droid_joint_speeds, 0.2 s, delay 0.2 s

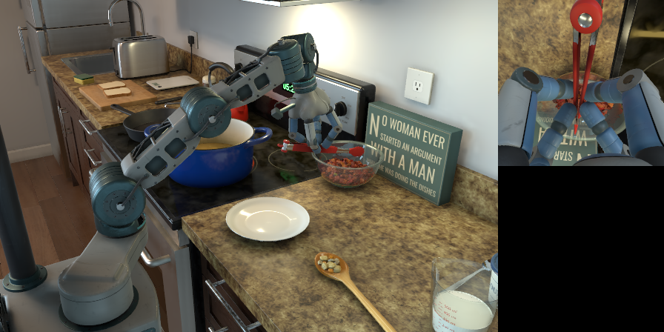R joints -54 64 45 29 -44 92 -12, 677 94 131, 24 -7 -97, 68 72 11, 12, tips 0 -20 153, 15 0 151, 0 11 145, -21 0 152. Torso joints 529. Camera -44 -804 603, 45 79 -42, 86 -50 -1

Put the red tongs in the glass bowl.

[-0.02, 0.02, 0.05, -0.04, -0.01, 0.00, 0.01, 1.00, 0.000, 0.000, 0.005, -0.005, 0.000, 0.000, 0.000, 0.000, 0.000, 0.000, 0.000, 0.000, 0.000]
